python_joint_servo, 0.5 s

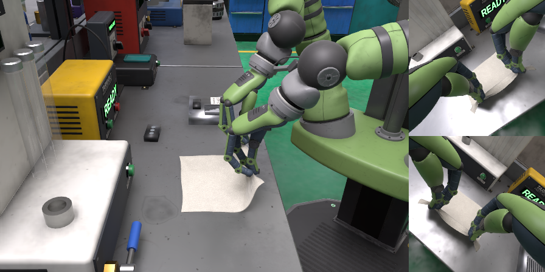R joints -10 11 14 120 -64 51 93, 541 -157 75, -3 9 -100, 87 -50 -7, 0, tips 15 33 146, 23 41 144, 6 44 144. L joints -7 39 30 88 -28 41 -8, 617 -68 75, -10 2 -99, -59 80 7, 0, tips 15 -37 145, 23 -45 144, 6 -49 144. Torso joints 320. Camera 1117 272 503, -62 -59 -51, -70 72 2
right.servo_j([-0.179, 0.196, 0.253, 2.100, -1.109, 0.886, 1.628])
right.gripper.move(0.000)
right.move_thumb(0.015, 0.033, 0.146)
right.move_index(0.023, 0.041, 0.144)
right.move_middle(0.006, 0.044, 0.144)
left.servo_j([-0.121, 0.677, 0.531, 1.538, -0.493, 0.722, -0.137])
left.gripper.move(0.000)
left.move_thumb(0.015, -0.037, 0.145)
left.move_index(0.023, -0.045, 0.144)
left.move_middle(0.006, -0.049, 0.144)
torso.move(0.320)

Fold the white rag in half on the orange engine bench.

right.servo_j([-0.133, 0.201, 0.238, 2.004, -1.026, 0.889, 1.474])
right.move_thumb(0.016, 0.047, 0.145)
right.move_index(0.020, 0.034, 0.141)
right.move_middle(0.006, 0.039, 0.142)
left.servo_j([-0.187, 0.753, 0.519, 1.365, -0.499, 0.836, -0.143])
left.move_thumb(0.016, -0.050, 0.144)
left.move_index(0.021, -0.038, 0.140)
left.move_middle(0.006, -0.044, 0.142)
